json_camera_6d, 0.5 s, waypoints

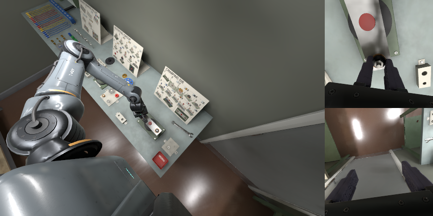R 495 371 199, 0 36 93, -71 -66 26, 94. L -153 60 846, 0 36 93, -94 32 -12, 26. Base. Head 45 69. Camera 931, 0 -36 -93
{"right": {"position": [0.495, 0.371, 0.199], "rotation": [-0.707, 0.660, -0.256, -0.708, -0.659, 0.256], "gripper": 0.094}, "left": {"position": [-0.153, 0.060, 0.846], "rotation": [0.341, 0.877, -0.339, -0.940, 0.319, -0.121], "gripper": 0.026}, "base": [0.000, 0.000, 0.000], "head": [0.784, 1.200]}

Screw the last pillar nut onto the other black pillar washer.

{"right": {"position": [0.495, 0.371, 0.199], "rotation": [-0.707, 0.660, -0.256, -0.708, -0.659, 0.256], "gripper": 0.094}, "left": {"position": [-0.112, 0.090, 0.803], "rotation": [0.654, 0.706, -0.273, -0.757, 0.611, -0.232], "gripper": 0.025}, "base": [0.000, 0.000, 0.000], "head": [0.781, 1.200]}
